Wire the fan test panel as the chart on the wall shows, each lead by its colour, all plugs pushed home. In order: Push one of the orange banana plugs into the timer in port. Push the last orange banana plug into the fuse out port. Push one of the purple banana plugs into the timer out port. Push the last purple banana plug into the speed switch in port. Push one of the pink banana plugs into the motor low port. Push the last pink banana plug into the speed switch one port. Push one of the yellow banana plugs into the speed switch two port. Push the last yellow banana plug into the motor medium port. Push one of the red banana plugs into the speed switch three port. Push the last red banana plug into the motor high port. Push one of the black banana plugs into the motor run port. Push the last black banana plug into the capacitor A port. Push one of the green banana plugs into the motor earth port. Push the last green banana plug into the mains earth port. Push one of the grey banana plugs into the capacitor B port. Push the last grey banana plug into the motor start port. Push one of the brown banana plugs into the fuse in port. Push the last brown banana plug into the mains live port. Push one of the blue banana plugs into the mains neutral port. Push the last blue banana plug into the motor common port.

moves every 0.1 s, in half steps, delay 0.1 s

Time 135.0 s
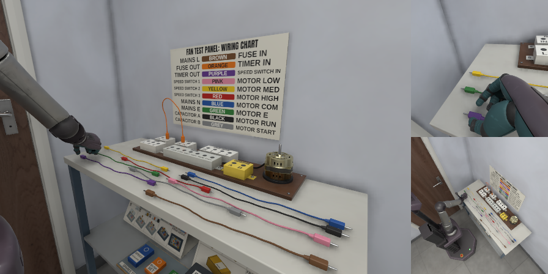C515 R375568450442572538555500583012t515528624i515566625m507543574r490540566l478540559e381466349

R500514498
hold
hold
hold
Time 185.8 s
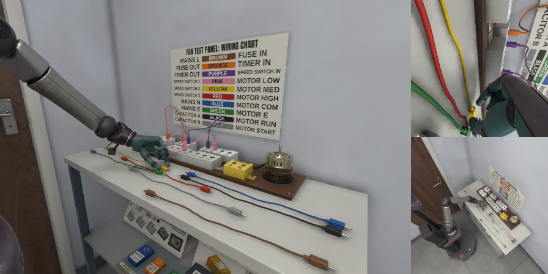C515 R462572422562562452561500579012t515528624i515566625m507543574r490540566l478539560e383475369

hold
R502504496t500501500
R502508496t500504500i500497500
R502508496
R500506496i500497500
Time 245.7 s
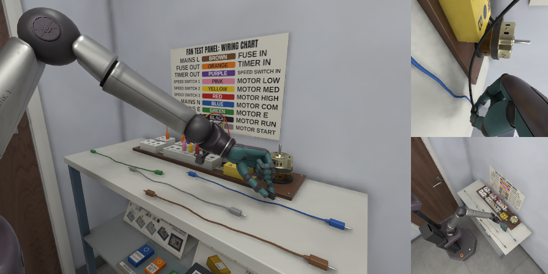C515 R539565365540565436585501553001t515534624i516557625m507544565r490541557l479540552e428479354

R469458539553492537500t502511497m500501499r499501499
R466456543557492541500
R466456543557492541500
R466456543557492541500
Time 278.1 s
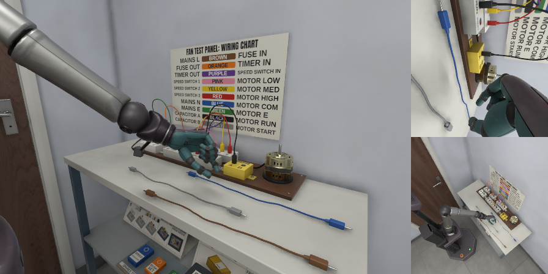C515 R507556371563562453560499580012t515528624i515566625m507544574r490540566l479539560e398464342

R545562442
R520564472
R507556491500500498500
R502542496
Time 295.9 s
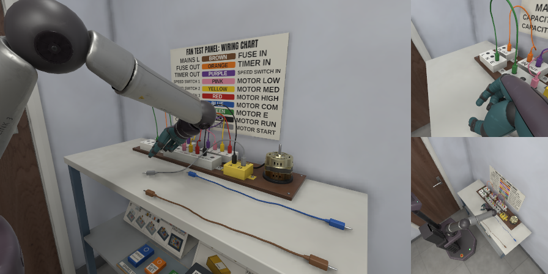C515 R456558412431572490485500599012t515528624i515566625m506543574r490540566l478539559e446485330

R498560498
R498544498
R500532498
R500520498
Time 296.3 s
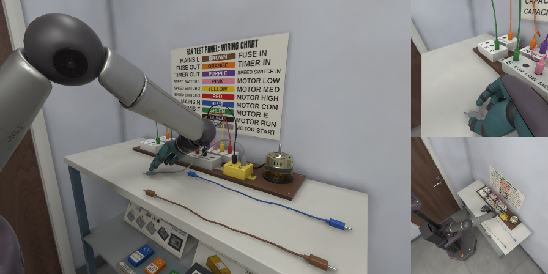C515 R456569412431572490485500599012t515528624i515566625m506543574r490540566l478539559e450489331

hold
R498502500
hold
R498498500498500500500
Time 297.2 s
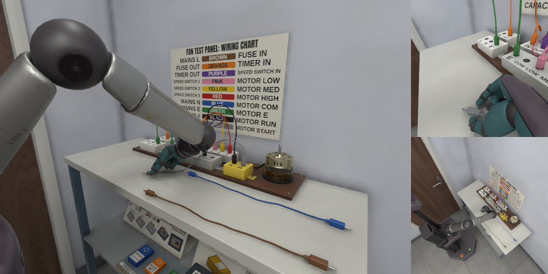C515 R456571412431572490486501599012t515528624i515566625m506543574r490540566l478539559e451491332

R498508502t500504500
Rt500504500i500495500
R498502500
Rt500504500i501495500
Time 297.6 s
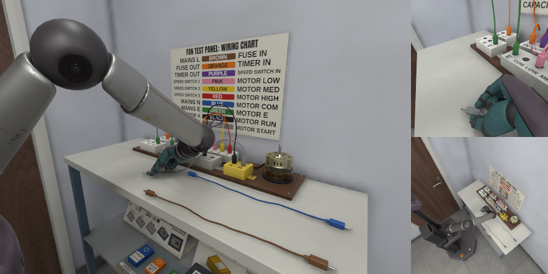C515 R456573412431572491487500599004t515533624i516560626m506544574r490540566l478539559e451491331

Rt500501500i500498500
R498496498t500505499i501494498m500500499r500500499
R500488498t501509497i502490496m500500497r500500497l501500498
R504476498t501511496i502488495
R508462501t501510497i501491497m500500497r500500497l501500497
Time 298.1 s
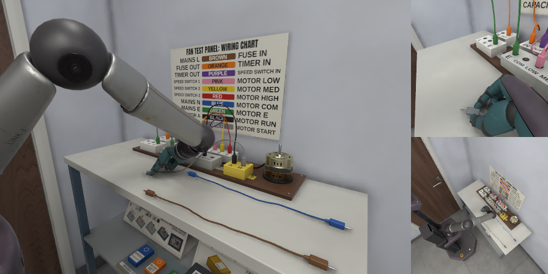C515 R456572412431572491487500599002t515534624i516557625m506544573r490540565l479539559e451491331

R510454501t501507498i501494498m500500497r500500497
R508464501t501506499i501496499m500500497r500500497l500500498
Ri501495499m500500497r500500497l500500498
R500492498m500500497r500501498l500501498
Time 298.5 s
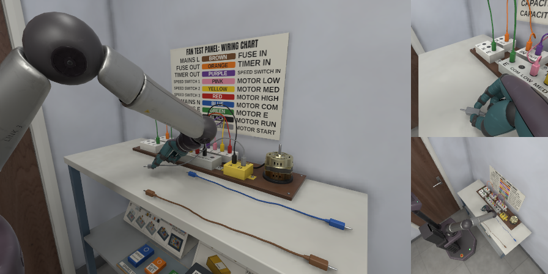C515 R458566412432572491487500599002t515534624i516557625m506544569r490540561l479540555e449489331

hold
hold
hold
R510490499495506486500t501509497i501490497m500500499r499501499
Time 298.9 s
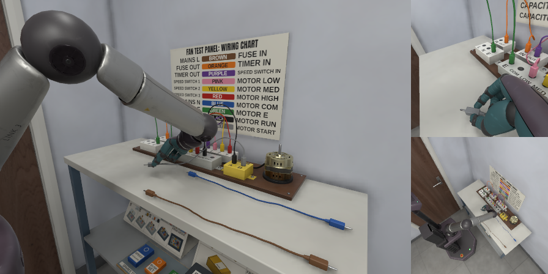C515 R458565412431572491487500599002t515534624i516558626m506544566r490541559l479541554e449488331

R522482500492512471500t501510497m500501498r499501498l500501499
R534470499488520453500t501511496i501489496m500501498l500501498
R542462500485524439500t501511497i502489496m500501498r500501498
R550458500484528430500t501512496i502488495m500500498
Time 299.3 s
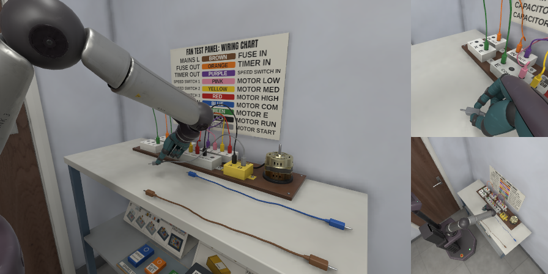C515 R463563412445583492495506600002t515535624i516557626m506545565r490542557l478542552e443483331

R550458500482528428500t502515495i503486495r500501499l500500499
R552460500482530428500t502517494i503484494
R552460500482528428500t503519493i503482493
R552462500482528426500t503521492i503479491
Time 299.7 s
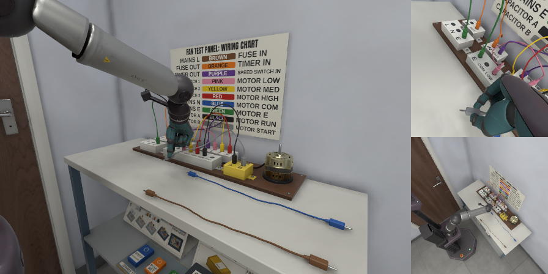C515 R473557413481598489517514598001t515535624i517557626m507545563r490543556l478542551e426471332

R552462500482528426500t503523491i503477490
R552462504482528426500
R555464509482528426500
R564464521482528426500
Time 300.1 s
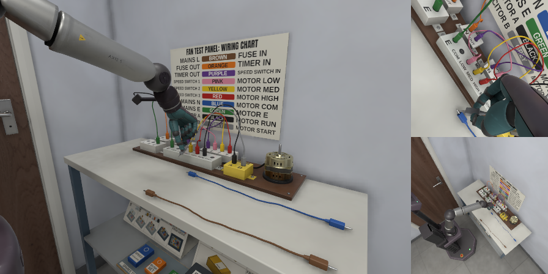C515 R484551413520596478539513591000t515535624i518557626m507545563r490543556l478542551e411466335

R575466536484528428500
R586472553484526430500
R587488562485524437500
R564514550488516453500
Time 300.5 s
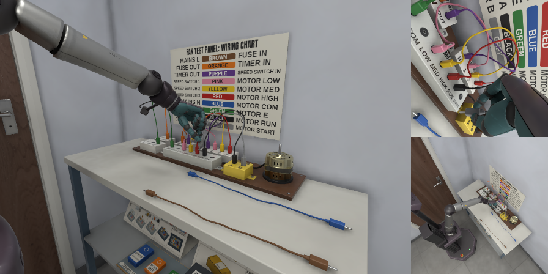C515 R498545418550579464556502583000t514536624i518556626m506545563r490543556l478542551e405467348

R538538531495508469500
R515546509497504486500
R506544502t503519493i501480491
R502528498t502512496i500487495r500501499
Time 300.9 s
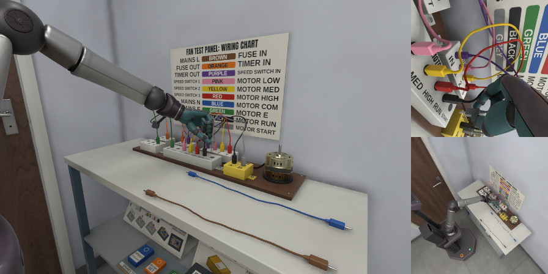C515 R505550424560568459560495580000t514536624i519556626m506545563r490543556l478542551e405474363

Rt503510497i496489496
Rt505510497i492489496
Rt506510498i499489496
R500500498t504510497
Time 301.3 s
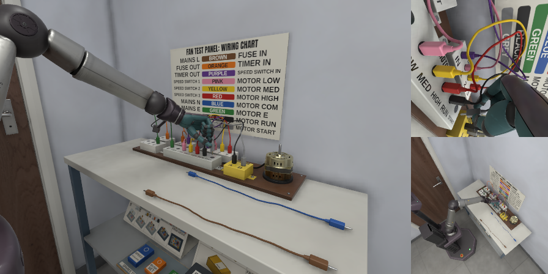C515 R505553424561568458560495579000t512536624i516557626m506545563r490543556l478542551e405475365

Rt504511497i502487495
hold
hold
hold
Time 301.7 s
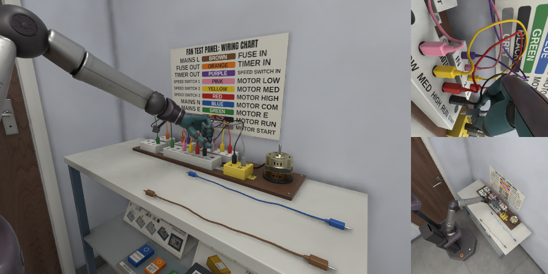C515 R505553424561568458560495580001t512535624i517557626m506545563r490543555l478542551e405475365

hold
hold
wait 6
R502504498513500491500
R502510498525500486500
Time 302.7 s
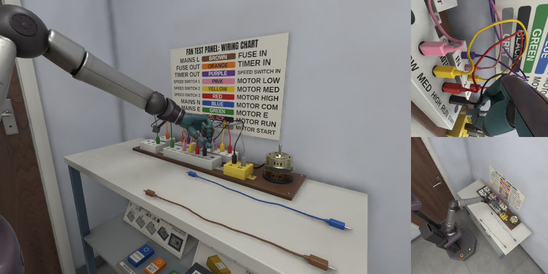C515 R505553424561568458560495580001t512535624i517557626m506545563r490543555l478542551e405475365

R500514498523498488500
R498516498
R498516498
R500516498
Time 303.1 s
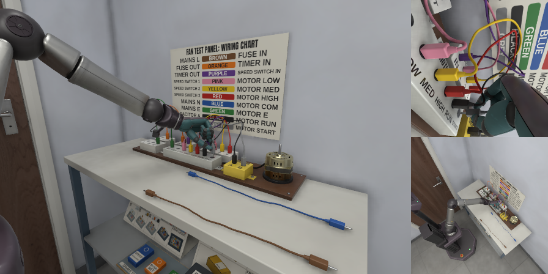C515 R505555424565568467559482579001t512535624i516557626m506545563r490543555l478542551e400476368

Rt504513496i502487495
R500512496t504515495i502484494
R502510494t506517495i503482493
Rt506518494i504480492
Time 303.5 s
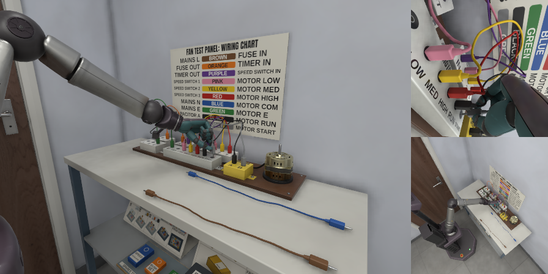C515 R505556425566568467559481579000t510536624i516557626m506545563r490544556l478542551e400476369

Rt507520493i504477491
Rt507521492i501475489
R501498494
R501486494
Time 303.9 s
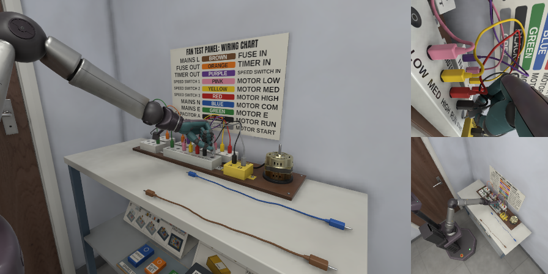C515 R505557424565568467559482579000t507539623i519556626m506545563r490544556l478542551e400477369

R500480496t511519494i504478491
R500482496t510513496i503484494
Rt509510498i502487496
hold
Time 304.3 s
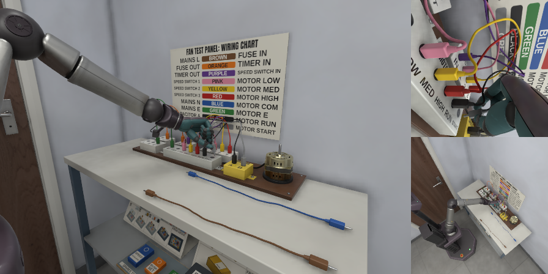C515 R505555424565568467559482579000t508536624i516556626m506545563r490544556l478542551e400476368

hold
hold
hold
hold
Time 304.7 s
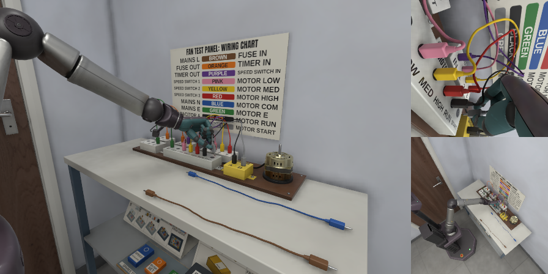C515 R505554424565568467559482579001t510535624i516556626m506545563r490543556l478542551e400475368

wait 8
R498500500504500498500
R496504502508500497500
R496510502
R498512500
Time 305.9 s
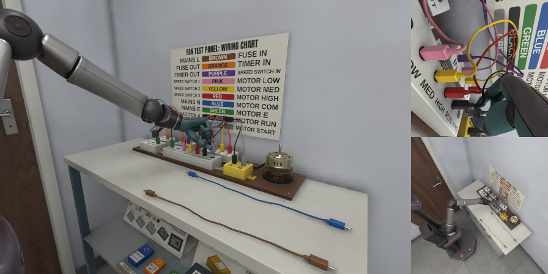C515 R505555424566568468559479578001t510535624i516556626m506545563r490543556l478542551e399476368

R500514498e505506506
R500514496
R500512496t506514496i503485495
Rt507516495i503483493
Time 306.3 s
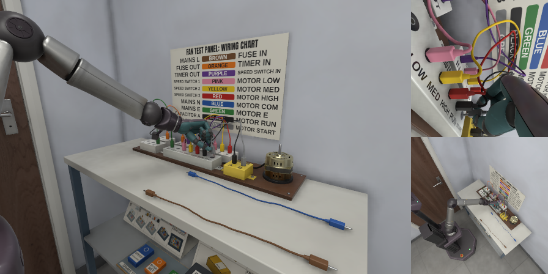C515 R504556425566568469559478578000t510535624i516556626m506545563r490543556l478542551e399476369

Rt507519494i503481492
Rt507520493i503478491
Rt508523492i505477490
Rt508525491i505475489
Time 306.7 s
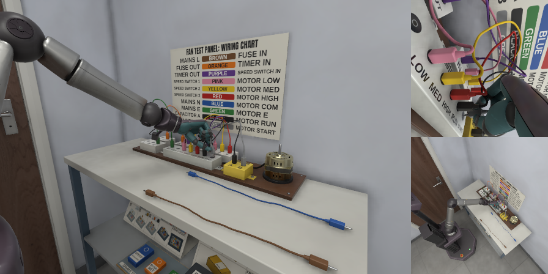C515 R504557425566568469559478578000t509536624i517556626m506545563r490544556l478542551e399477369

R502502494t508524491i504474488
R502490494
R502484494
hold
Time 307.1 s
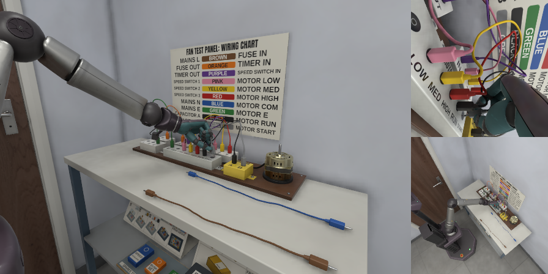C515 R505556425566568469559478578000t508537624i516556626m506545563r490544556l478542551e399477369

Rt508518494i503480492
Rt508512497i502487495
hold
Rt507512497
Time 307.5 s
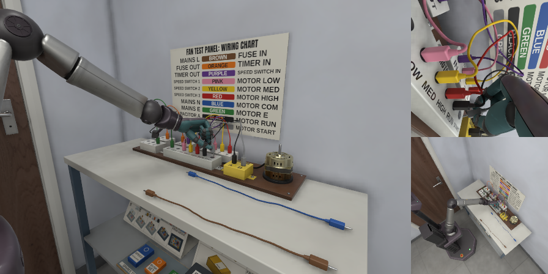C515 R505555424566568469559478578000t509536624i519555626m506545563r490544556l478542551e399476368

hold
hold
hold
hold
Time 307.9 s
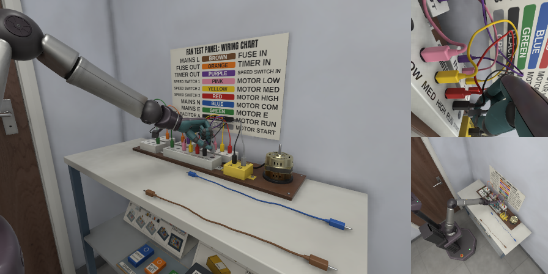C515 R505555424566568469559478578000t510535624i517556626m506545563r490543556l478542551e399476368

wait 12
R496496500496500502500
R494496499494502503500
R494502499494502503500
R498510498496500502500
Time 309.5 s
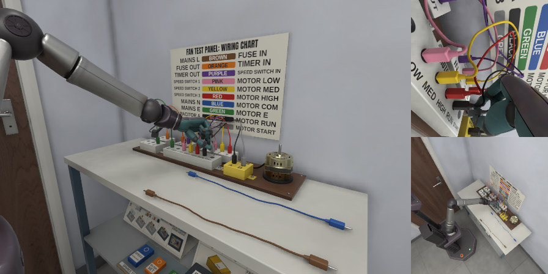C515 R504555425565568467559481578000t510535624i517556626m506545563r490543556l478542551e400476368

R498516498
R500514498
R500510498
Rt506514496i502485495
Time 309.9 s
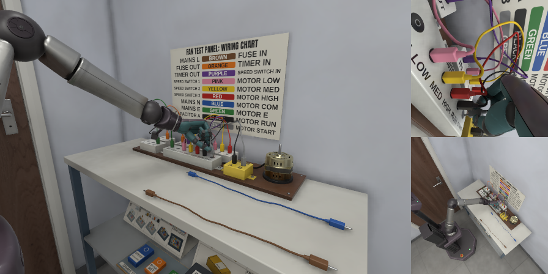C515 R504557425565568466559482579000t510535624i516556626m506545563r490544556l478542551e400476369

Rt507516495i503483494
Rt507518494i503481493
Rt507520493i503479491
Rt507522492i502476489
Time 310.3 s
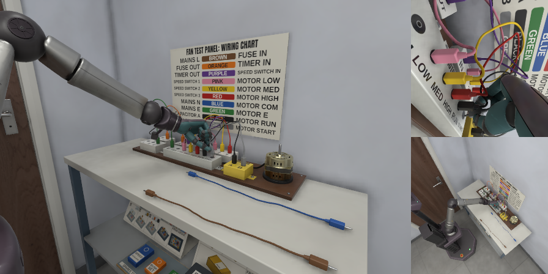C515 R504557425565568466559482579000t510536624i518556627m506545563r490544556l478542551e400476369

R500500496t508524491i504474488
R500488496
R500482496
R500482496t509522492i504476490
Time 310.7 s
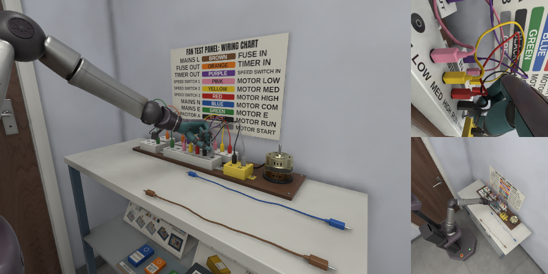C515 R504556425565568466559482579000t508536624i517556626m506545563r490544556l478542551e400476369

Rt508516495i502483493
Rt508512497i502487495
hold
hold
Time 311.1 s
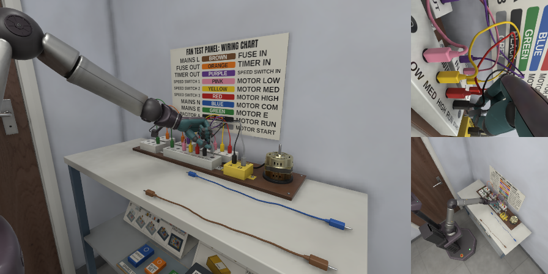C515 R504555425565568466559482579000t509535624i516556626m506545563r490543556l478542551e400476367

R500484498
R500468498
R500446498
R500428498
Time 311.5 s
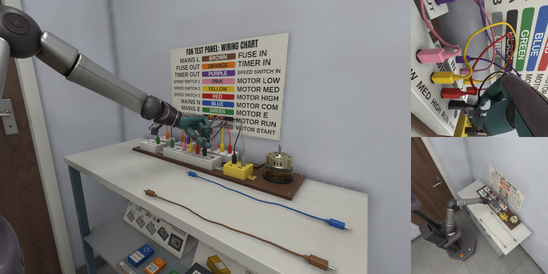C515 R504552425565568466559482579000t510535624i517556626m506545563r490543555l478542551e400475366

R500402498
R498378496
R491362493505498508500
R483366489510496521500
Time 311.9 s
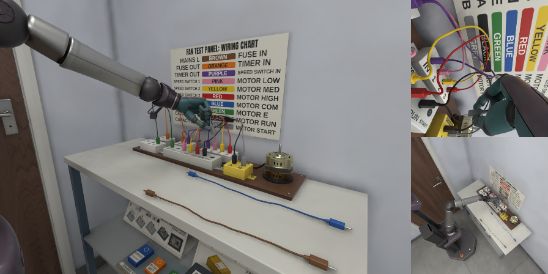C515 R504535425565568466559482578000t510535624i517556626m506545563r490543555l478542551e400471359

R469414481519492538500
R456474478526488552500
R448524476529486563500t506516495i502484494
R444548475532484567500t506518494i502482493
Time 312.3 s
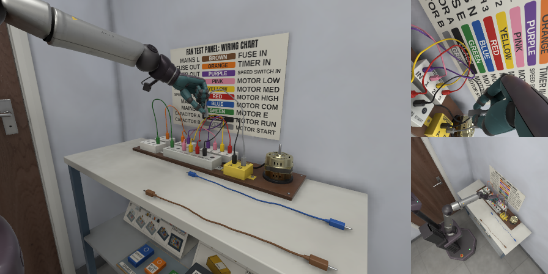C515 R498523422549584477559487579000t510535624i517556626m506545563r490543555l478542551e401466346

R444558475534484567500t506520493i503480492
R444562473534484567500t507522492i504477491
R446564473534486569500t507524491i505475489
R446566473534486569500t507525490i505474488
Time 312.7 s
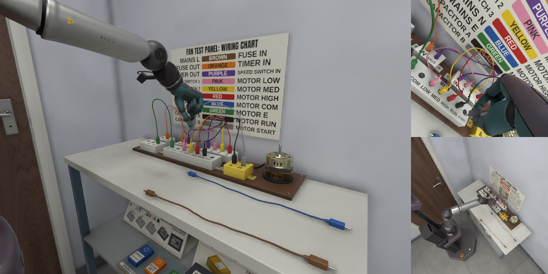C515 R487534419514599497555494583000t510535624i516556626m506545563r490543555l478542551e404464336

R446568475534486569500
R446570475534484569500
R446572475534484569500
R446574473534486569500
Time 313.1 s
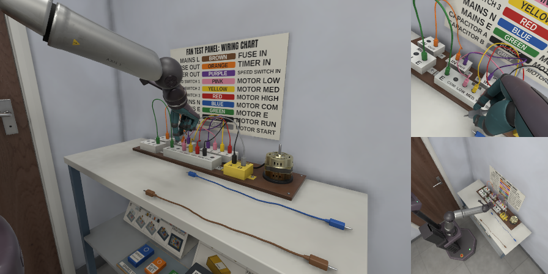C515 R476545416475595515549499587000t509536624i517555626m506545563r490544555l478542551e412466331

R448586476533486565500
R454596478527488556500
R467594485519492540500
R481582490t508519494i503482492
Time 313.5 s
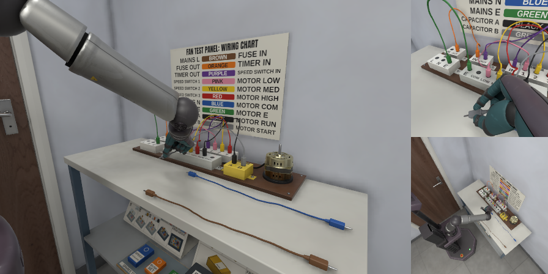C515 R467559413442577527542500591000t509536624i517555626m506545563r490544556l478542551e427472328

R490564495t507513497i502487496
R496548498502500502500
R498534498i500487495
R498524498t506514496i501485494
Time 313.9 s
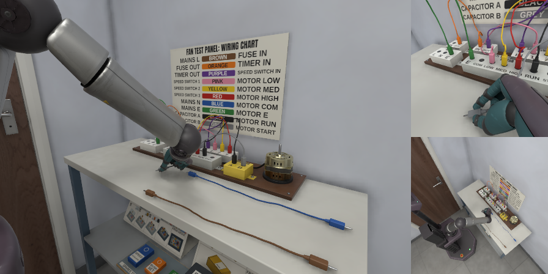C515 R465569412437572529541500591000t510535625i517556627m506545563r490544556l478542551e437478328

hold
hold
Rt505517495i503483494
R498502500t505519494i503481493
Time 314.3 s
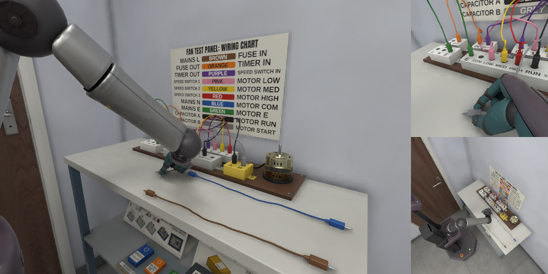C515 R465571412437572529541500591001t511535625i516556626m506545563r490544556l478542551e439479328

Rt506522493i504479492
Rt506524492i505476490
Rt506521493i504479492m500500501r500499501l500500501
Rt505509497i502491496m500498503r500498504l501498502
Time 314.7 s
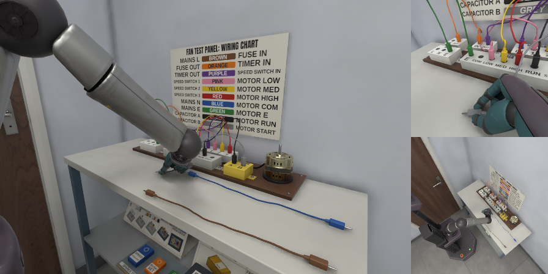C515 R465572412437572529541500591000t511536625i516556627m506545563r490543556l478542551e439479328

Rt504497499i500504498m500500506r500498507l500499504
R496498500t503493500i499509499m500499506r500498508l501499505
Rt503492500i499510499r500499507l500499504
R498494498i499508500m500500502r500499503l500500502
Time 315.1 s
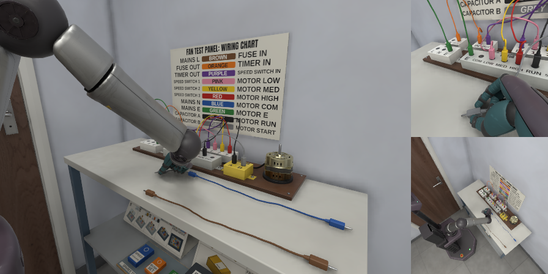C515 R465572412437572529541500591007t514531624i516562625m507544569r490540564l478540556e439479328

Rt501498500i500502500m500500502r500500502l500500502
Rm500500502
Rt500501500m500500502
Rm500500502l501500501
Rm500500502
hold
R498498500l500499501
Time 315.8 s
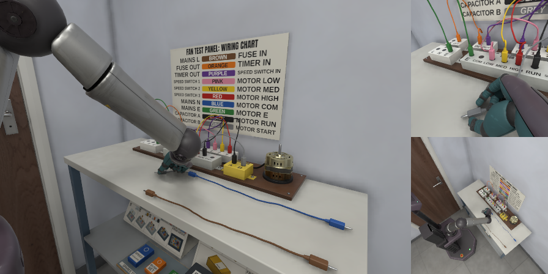C515 R465571412437572529541500591012t516528625i515566625m507543573r490540567l479540559e438479328

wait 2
R498498502500486500500
R499498506500470500500
R501500508500460500500
R501500506500456500500
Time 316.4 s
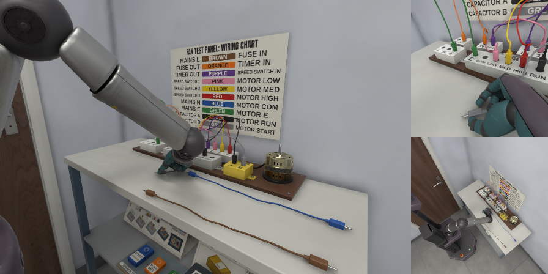C515 R465571413434572522532500595012t516528625i515566625m507543574r490540567l479539560e440480329

R499498506500456500500
R501498506498456500500
R501500506498456500500
R501500506500460500500
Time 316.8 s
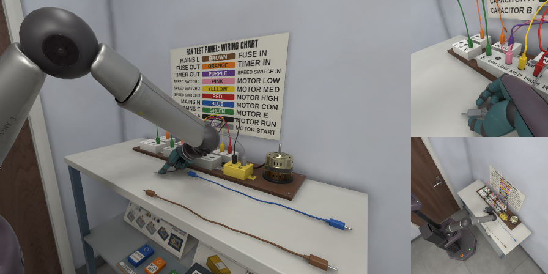C515 R465571413431572505507500600012t516528625i515566625m507543574r490540567l479539560e446486334

R500500504500472500500
R498498502
R498498500500494500500
hold
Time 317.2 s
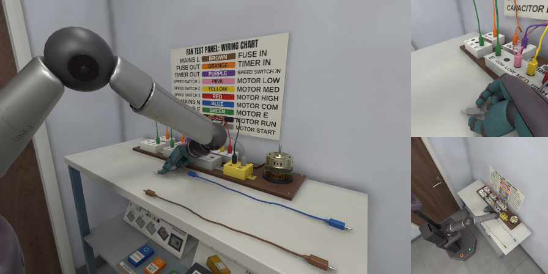C515 R465571414431572494491500600012t516528625i515566625m507543574r490540567l479539560e450492338

hold
hold
R496498502500492500500
R496500504500482500500
R495502508500474500500
